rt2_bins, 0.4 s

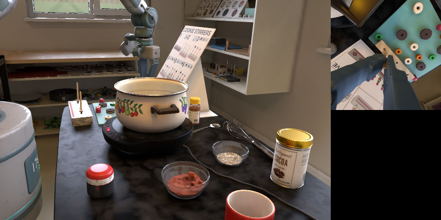R 543 354 138, 1 0 -100, -55 84 0, 4. Base. Camera 284 -710 397, 29 90 -32, 95 -30 2

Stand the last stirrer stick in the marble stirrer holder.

0 67 143 149 128 128 128 255 128 128 128
